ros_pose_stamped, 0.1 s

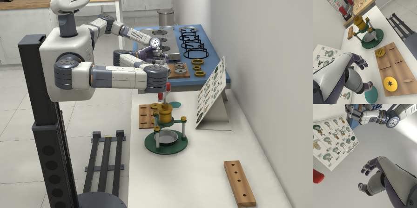R 469 114 403, 97 -24 -8, 23 97 -10, 30, tips 15 24 124, 24 69 125, 6 69 125, -10 41 66, -22 40 59. L 444 355 173, 0 0 -100, -26 97 0, 46, tips 15 -17 124, 24 -77 126, 7 -77 125, -10 -40 66, -22 -39 60. Base. Camera 390 -1559 1047, 1 89 -47, 100 -4 -4
right_pose: {position: {x: 0.4686, y: 0.1141, z: 0.4034}, orientation: {x: 0.055, y: 0.734, z: -0.115, w: 0.666}}
right_gripper: {position: 0.0297}
right_thumb: {thumb_x: 0.0149, thumb_y: 0.0244, thumb_z: 0.1244}
right_index: {index_x: 0.0238, index_y: 0.0688, index_z: 0.1251}
right_middle: {middle_x: 0.0059, middle_y: 0.0694, middle_z: 0.1250}
right_ring: {ring_x: -0.0097, ring_y: 0.0405, ring_z: 0.0659}
right_little: {little_x: -0.0217, little_y: 0.0396, little_z: 0.0592}
left_pose: {position: {x: 0.4440, y: 0.3550, z: 0.1728}, orientation: {x: 0.131, y: -0.991, z: 0.000, w: 0.000}}
left_gripper: {position: 0.0455}
left_thumb: {thumb_x: 0.0152, thumb_y: -0.0165, thumb_z: 0.1242}
left_index: {index_x: 0.0241, index_y: -0.0768, index_z: 0.1257}
left_middle: {middle_x: 0.0065, middle_y: -0.0773, middle_z: 0.1253}
left_ring: {ring_x: -0.0101, ring_y: -0.0404, ring_z: 0.0664}
left_little: {little_x: -0.0215, little_y: -0.0387, little_z: 0.0595}
base: {forward: 0.0000, left: 0.0000, turn_left: 0.000}

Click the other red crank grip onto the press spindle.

right_pose: {position: {x: 0.4679, y: 0.1595, z: 0.4265}, orientation: {x: 0.055, y: 0.734, z: -0.113, w: 0.668}}
right_gripper: {position: 0.0300}
right_thumb: {thumb_x: 0.0151, thumb_y: 0.0245, thumb_z: 0.1244}
right_index: {index_x: 0.0242, index_y: 0.0691, index_z: 0.1253}
right_middle: {middle_x: 0.0059, middle_y: 0.0692, middle_z: 0.1255}
right_ring: {ring_x: -0.0097, ring_y: 0.0403, ring_z: 0.0658}
right_little: {little_x: -0.0208, little_y: 0.0397, little_z: 0.0588}
left_pose: {position: {x: 0.4438, y: 0.3549, z: 0.1728}, orientation: {x: 0.131, y: -0.991, z: 0.000, w: 0.000}}
left_thumb: {thumb_x: 0.0155, thumb_y: -0.0158, thumb_z: 0.1241}
left_index: {index_x: 0.0241, index_y: -0.0766, index_z: 0.1257}
left_middle: {middle_x: 0.0062, middle_y: -0.0776, middle_z: 0.1252}
left_ring: {ring_x: -0.0102, ring_y: -0.0405, ring_z: 0.0664}
left_little: {little_x: -0.0213, little_y: -0.0387, little_z: 0.0596}
base: {forward: 0.0000, left: -0.0001, turn_left: 0.000}
